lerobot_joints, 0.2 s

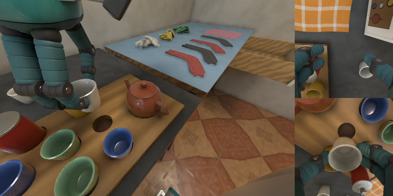R joints 74 47 -61 130 76 -94 -41, 333 -74 927, 9 9 -99, -71 70 0, 40, tips 0 -29 145, 12 27 146, -12 30 146. L joints 82 51 -60 92 -94 97 58, 497 164 965, 0 0 -100, 100 2 0, 61, tips 0 40 146, 12 -38 146, -12 -39 147. Torso joints 479. Base. Head -46 46. Camera 164 -58 1035, 49 -50 -72, -72 -70 0
{"right_j1.pos": 74.3, "right_j2.pos": 47.2, "right_j3.pos": -60.9, "right_j4.pos": 129.7, "right_j5.pos": 76.1, "right_j6.pos": -93.9, "right_j7.pos": -41.3, "right_grip.pos": 32, "right_thumb_x.pos": 0.0, "right_thumb_y.pos": -28.6, "right_thumb_z.pos": 145.3, "right_index_x.pos": 11.5, "right_index_y.pos": 27.5, "right_index_z.pos": 146.5, "right_middle_x.pos": -11.5, "right_middle_y.pos": 30.2, "right_middle_z.pos": 146.5, "left_j1.pos": 82.0, "left_j2.pos": 51.1, "left_j3.pos": -59.7, "left_j4.pos": 92.5, "left_j5.pos": -94.2, "left_j6.pos": 96.7, "left_j7.pos": 58.4, "left_grip.pos": 49, "left_thumb_x.pos": 0.0, "left_thumb_y.pos": 40.0, "left_thumb_z.pos": 145.7, "left_index_x.pos": 11.5, "left_index_y.pos": -38.3, "left_index_z.pos": 146.3, "left_middle_x.pos": -11.5, "left_middle_y.pos": -38.6, "left_middle_z.pos": 146.9, "t1.pos": 479.2, "forward.pos": 0.0, "left.pos": 0.0, "turn_left.pos": 0.0, "pan.pos": -45.8, "tilt.pos": 45.7}

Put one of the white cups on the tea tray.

{"right_j1.pos": 72.6, "right_j2.pos": 46.8, "right_j3.pos": -62.5, "right_j4.pos": 130.1, "right_j5.pos": 73.7, "right_j6.pos": -93.0, "right_j7.pos": -41.4, "right_grip.pos": 20, "right_thumb_x.pos": 0.0, "right_thumb_y.pos": -17.4, "right_thumb_z.pos": 142.5, "right_index_x.pos": 11.5, "right_index_y.pos": 18.9, "right_index_z.pos": 144.7, "right_middle_x.pos": -11.5, "right_middle_y.pos": 21.1, "right_middle_z.pos": 144.5, "left_j1.pos": 82.0, "left_j2.pos": 51.1, "left_j3.pos": -59.7, "left_j4.pos": 92.5, "left_j5.pos": -94.2, "left_j6.pos": 96.7, "left_j7.pos": 58.4, "left_grip.pos": 49, "left_thumb_x.pos": 0.0, "left_thumb_y.pos": 40.3, "left_thumb_z.pos": 145.7, "left_index_x.pos": 11.5, "left_index_y.pos": -38.7, "left_index_z.pos": 146.3, "left_middle_x.pos": -11.5, "left_middle_y.pos": -38.9, "left_middle_z.pos": 146.9, "t1.pos": 479.2, "forward.pos": 0.0, "left.pos": 0.0, "turn_left.pos": 0.0, "pan.pos": -45.8, "tilt.pos": 45.7}
